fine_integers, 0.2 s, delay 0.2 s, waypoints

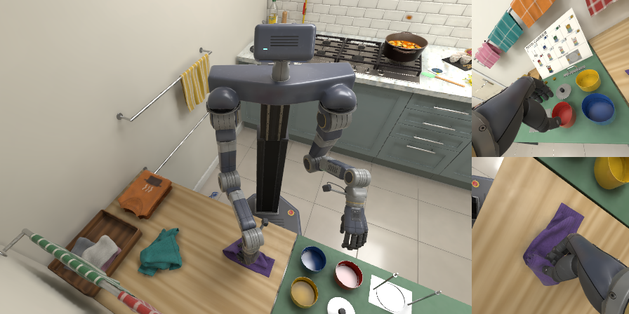R 424 -139 833, -37 -61 -70, 37 59 -71, 3, tips 15 33 125, 22 51 126, 4 51 126, -13 48 122, -28 49 110. L 429 253 1003, 18 -2 -98, -98 8 -18, 47, tips 15 -16 125, 21 -78 125, 4 -78 125, -13 -78 122, -28 -80 109. Base. Camera 819 -77 1899, -66 -9 -75, -7 100 -6
42405,-13901,83265,-7498,-26170,10973,308,1545,3283,12525,2170,5065,12573,368,5117,12603,-1283,4764,12177,-2796,4850,10955,42937,25289,100253,-20443,22167,-2092,4721,1482,-1554,12466,2110,-7769,12548,428,-7781,12538,-1274,-7825,12177,-2766,-8035,10901,0,0,0

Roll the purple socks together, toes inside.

43198,-12866,82343,-6488,-25726,12520,0,1704,5444,11827,1936,3883,12111,392,4616,12304,-1267,4693,12146,-2788,4847,10956,42914,25306,100256,-20445,22170,-2094,4714,1477,-1483,12447,2112,-7804,12531,431,-7787,12534,-1234,-7761,12121,-2827,-7970,10946,21,17,4
